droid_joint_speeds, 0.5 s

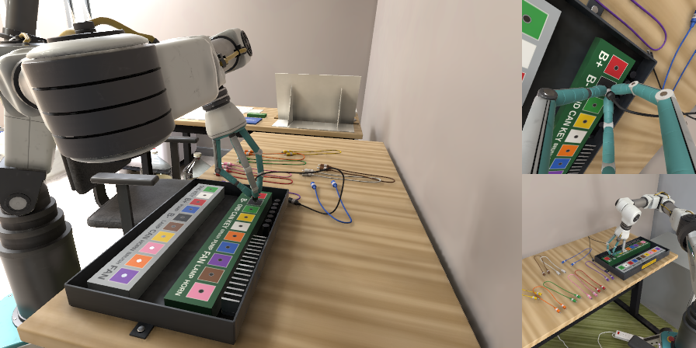R joints 109 80 -84 134 -105 93 -86, 472 -321 61, 34 -17 -93, 70 -62 37, 8, tips 0 -10 198, 10 5 199, -9 4 198. Torso joints 152. Base. Camera 187 -887 346, 44 82 -36, 89 -46 2

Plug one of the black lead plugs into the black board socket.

[-0.01, -0.01, 0.00, -0.01, -0.01, -0.01, 0.00, 0.95, 0.000, 0.000, 0.000, 0.000, 0.000, 0.000, 0.000, 0.000, 0.000, 0.000, 0.000, 0.000, 0.000]
